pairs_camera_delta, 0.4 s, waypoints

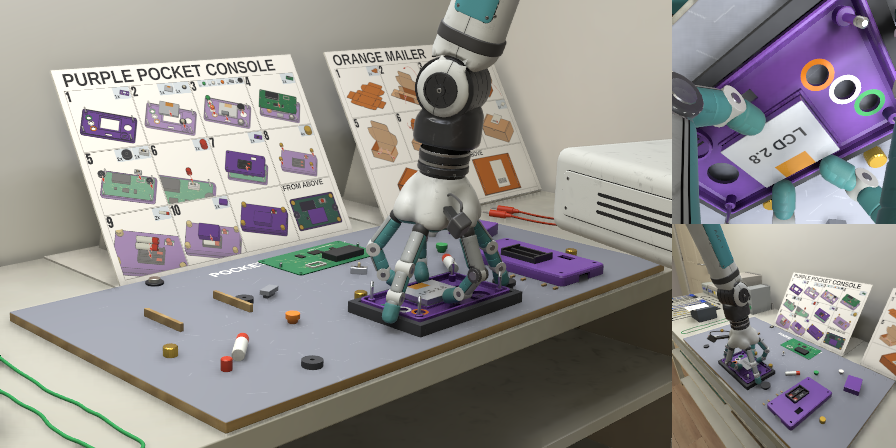R 110 81 1285, -9 94 32, -69 -29 66, 52, tips 0 -34 135, 101 -33 138, 20 28 135, -20 28 135, -102 -33 138. Base. Camera 424, 2 -97 -25

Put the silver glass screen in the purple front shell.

position x=+0 y=+1 z=+0 rotation rx=+0.1 ry=+0.0 rz=+0.1 grip=+3 thumb thumb_x=+0 thumb_y=-1 thumb_z=+1 index index_x=+0 index_y=+0 index_z=+0 middle middle_x=+1 middle_y=+2 middle_z=+2 ring ring_x=-1 ring_y=+2 ring_z=+2 little little_x=+0 little_y=+0 little_z=+0 | base forward=+0 left=+0 turn_left=+0.0
